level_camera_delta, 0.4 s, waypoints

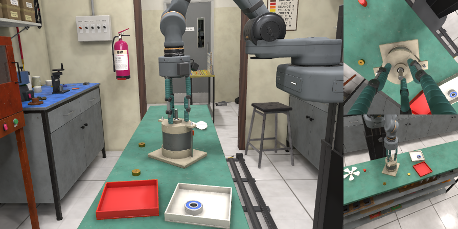R 8 232 892, 1 100 0, 99 -1 -10, 50. Base. Camera 1232, -1 24 97, 100 3 0

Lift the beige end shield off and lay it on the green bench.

R500500500500500500476 B500499500
